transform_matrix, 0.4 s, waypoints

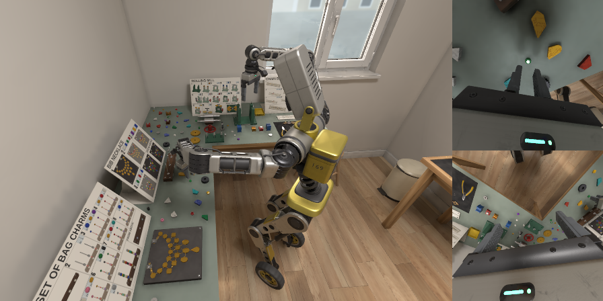R 390 -101 414, 0 0 -100, 0 100 0, 110. L 506 294 60, 0 0 -100, -5 -100 0, 24. Base. Camera -148 807 877, 48 -62 -63, -79 -61 -1
right matrix: -1.000 0.002 0.001 0.390 0.002 1.000 0.002 -0.101 -0.001 0.002 -1.000 0.414; gripper: 0.110
left matrix: 0.999 -0.049 -0.002 0.506 -0.049 -0.999 -0.003 0.294 -0.002 0.003 -1.000 0.060; gripper: 0.024
base: 0.000 0.000 0.000

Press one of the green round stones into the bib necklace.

right matrix: -1.000 0.002 0.001 0.390 0.002 1.000 0.002 -0.100 -0.001 0.002 -1.000 0.415
left matrix: 0.999 -0.049 -0.003 0.511 -0.049 -0.999 0.005 0.293 -0.003 -0.005 -1.000 0.020
